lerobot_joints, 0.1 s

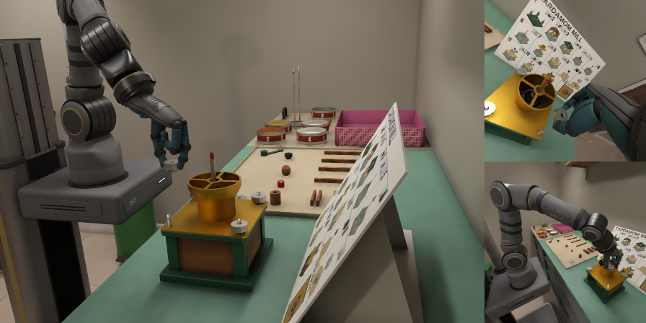R joints 9 5 -38 109 33 39 -51, 406 -272 1010, -1 0 -100, 96 -29 -1, 11, tips 11 24 104, 13 57 105, 5 37 52. Torso joints 509. Base. Camera 710 -876 1203, -28 92 -29, 96 27 -6
{"j1.pos": 9.4, "j2.pos": 4.9, "j3.pos": -38.4, "j4.pos": 109.0, "j5.pos": 33.3, "j6.pos": 39.0, "j7.pos": -50.6, "grip.pos": 13, "thumb_x.pos": 11.4, "thumb_y.pos": 24.0, "thumb_z.pos": 104.5, "index_x.pos": 12.5, "index_y.pos": 57.4, "index_z.pos": 104.9, "middle_x.pos": 5.2, "middle_y.pos": 37.4, "middle_z.pos": 52.4, "t1.pos": 508.8, "forward.pos": 0.0, "left.pos": 0.0, "turn_left.pos": 0.0}

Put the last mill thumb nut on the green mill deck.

{"j1.pos": 13.1, "j2.pos": 9.5, "j3.pos": -37.7, "j4.pos": 112.6, "j5.pos": 43.0, "j6.pos": 33.9, "j7.pos": -59.5, "grip.pos": 0, "thumb_x.pos": 11.8, "thumb_y.pos": 34.1, "thumb_z.pos": 102.0, "index_x.pos": 14.0, "index_y.pos": 47.8, "index_z.pos": 102.4, "middle_x.pos": 5.2, "middle_y.pos": 37.5, "middle_z.pos": 52.3, "t1.pos": 508.9, "forward.pos": 0.0, "left.pos": 0.1, "turn_left.pos": 0.0}
